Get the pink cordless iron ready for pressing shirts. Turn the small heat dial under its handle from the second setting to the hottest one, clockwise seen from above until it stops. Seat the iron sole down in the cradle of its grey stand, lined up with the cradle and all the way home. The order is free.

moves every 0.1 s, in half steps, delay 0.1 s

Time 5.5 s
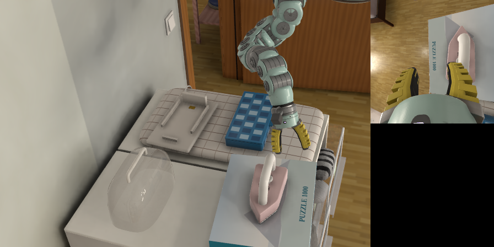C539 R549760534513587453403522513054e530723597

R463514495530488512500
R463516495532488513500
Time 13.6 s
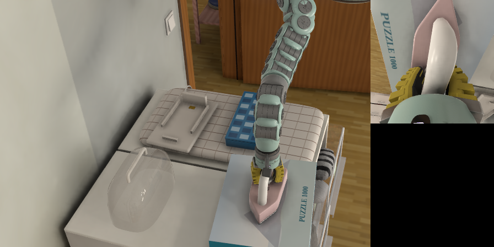C539 R533786533500600500400500498033e545723571

hold
hold
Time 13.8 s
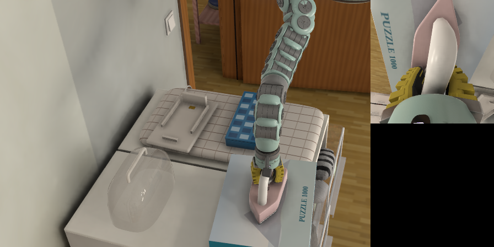C539 R533786533500600500400500498032e545723571

hold
hold
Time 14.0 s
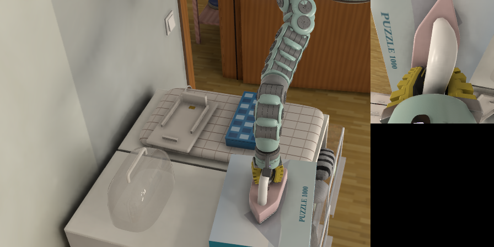C539 R533786533500600500400500498026e545723571

hold
R500502500500522500500
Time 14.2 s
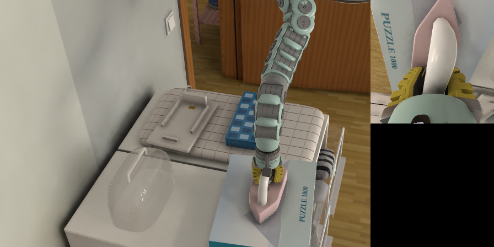C539 R533786533500600500400500498025e545723571

R500502500500556500495e515484488
R498502499500582500500
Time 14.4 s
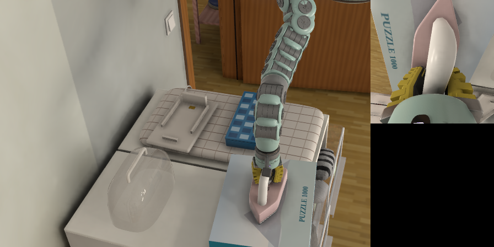C539 R533786533500600500400500503025e545723571

R500500500500590500500
R499500502500572500500e514484490
